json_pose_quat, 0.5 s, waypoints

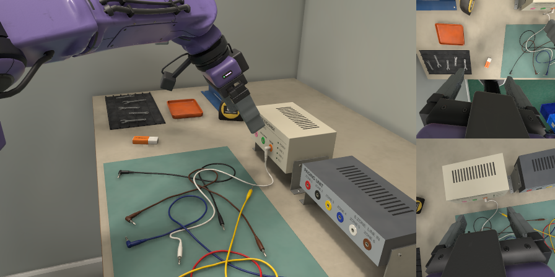R 646 -9 142, 49 10 -87, 19 -98 0, 94. L 496 202 254, 0 0 -100, 0 -100 0, 94. Camera 508 -637 400, 10 89 -44, 99 -11 0
{"right": {"position": [0.646, -0.009, 0.142], "rotation": [0.025, -0.961, -0.094, -0.258], "gripper": 0.094}, "left": {"position": [0.496, 0.202, 0.254], "rotation": [0.000, -1.000, 0.000, 0.000], "gripper": 0.094}}

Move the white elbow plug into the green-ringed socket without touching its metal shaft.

{"right": {"position": [0.668, -0.006, 0.093], "rotation": [0.026, -0.965, -0.092, -0.245], "gripper": 0.030}, "left": {"position": [0.496, 0.202, 0.255]}}
